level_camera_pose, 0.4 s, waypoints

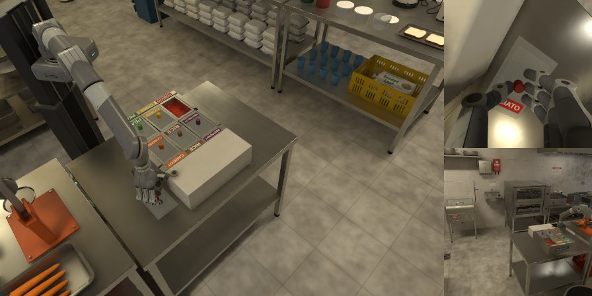R -343 1094 702, 7 99 -12, -30 -9 -95, 18, tips 0 -20 175, 30 19 177, 0 21 178, -30 19 177. Base. Camera 1929, -4 75 66, 100 5 0
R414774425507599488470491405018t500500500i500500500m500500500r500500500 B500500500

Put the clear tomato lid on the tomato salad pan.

R413768424507599488470490405003t500507497i500497499m500493498r500497499
